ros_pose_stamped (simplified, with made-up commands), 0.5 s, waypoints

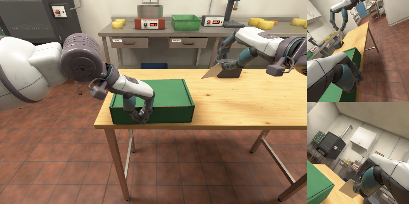R 756 -244 218, 61 22 -76, 72 26 65, 15, tips 22 40 153, 30 75 154, 6 75 154. L 624 43 70, 1 0 -100, -50 87 -1, 0, tips 19 -56 149, 33 -62 154, 5 -63 154. Base. Head 0 37. Camera 262 0 413, 80 0 -60, 0 -100 0
right_pose: {position: {x: 0.7557, y: -0.2440, z: 0.2176}, orientation: {x: 0.540, y: 0.767, z: 0.283, w: 0.199}}
right_gripper: {position: 0.0148}
right_thumb: {thumb_x: 0.0217, thumb_y: 0.0398, thumb_z: 0.1533}
right_index: {index_x: 0.0297, index_y: 0.0749, index_z: 0.1545}
right_middle: {middle_x: 0.0059, middle_y: 0.0752, middle_z: 0.1542}
left_pose: {position: {x: 0.6239, y: 0.0433, z: 0.0704}, orientation: {x: -0.259, y: 0.966, z: -0.002, w: 0.002}}
left_gripper: {position: 0.0000}
left_thumb: {thumb_x: 0.0190, thumb_y: -0.0563, thumb_z: 0.1491}
left_index: {index_x: 0.0333, index_y: -0.0615, index_z: 0.1536}
left_middle: {middle_x: 0.0047, middle_y: -0.0628, middle_z: 0.1538}
base: {forward: 0.0000, left: 0.0000, turn_left: 0.000}
head: {pan: -0.001, tilt: 0.650}

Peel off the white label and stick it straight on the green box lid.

right_pose: {position: {x: 0.7559, y: -0.2440, z: 0.2175}, orientation: {x: 0.540, y: 0.767, z: 0.283, w: 0.199}}
right_gripper: {position: 0.0155}
right_thumb: {thumb_x: 0.0205, thumb_y: 0.0389, thumb_z: 0.1531}
right_index: {index_x: 0.0297, index_y: 0.0741, index_z: 0.1546}
right_middle: {middle_x: 0.0060, middle_y: 0.0738, middle_z: 0.1539}
left_pose: {position: {x: 0.6491, y: 0.0440, z: 0.0687}, orientation: {x: -0.259, y: 0.966, z: -0.003, w: 0.004}}
left_thumb: {thumb_x: 0.0196, thumb_y: -0.0502, thumb_z: 0.1508}
left_index: {index_x: 0.0318, index_y: -0.0643, index_z: 0.1550}
left_middle: {middle_x: 0.0046, middle_y: -0.0643, middle_z: 0.1547}
base: {forward: 0.0002, left: 0.0002, turn_left: 0.000}
head: {pan: -0.006, tilt: 0.647}
